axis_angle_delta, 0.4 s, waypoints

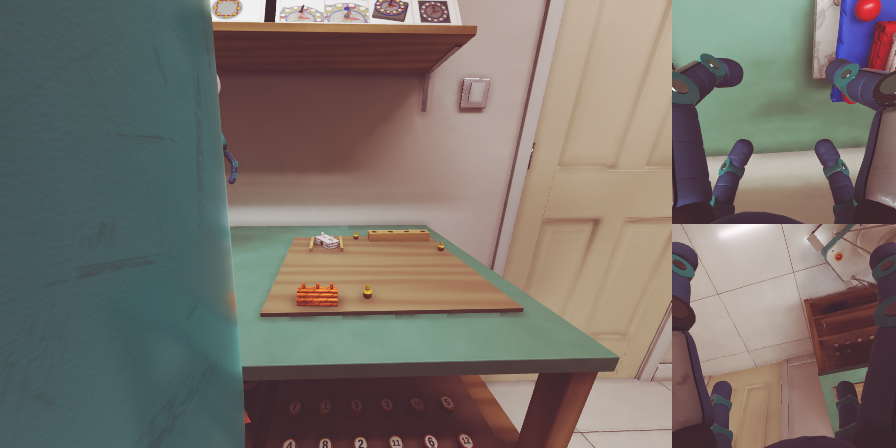R 273 -390 1247, 0 0 -100, 0 100 0, 126, tips 0 -73 123, 72 0 123, 0 72 123, -72 0 123. L 145 716 988, 0 0 -100, -98 -19 0, 73, tips 0 44 123, 43 0 123, 0 -43 123, -43 0 123. Base. Head 60 16. Camera 124 80 1036, 49 83 -27, 86 -51 0

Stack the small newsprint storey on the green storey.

right position: 0.0 0.0 0.0; ring: 0.0 0.0 0.0
left position: 13.0 -6.2 -3.4; rotation: -0.20 0.03 -0.98 2.2; gripper: 7.4; index: 0.0 0.0 0.0; middle: 0.0 -0.1 0.0; ring: 0.0 0.0 0.0
base: 0.0 0.0 0.0
head: -0.1 0.0
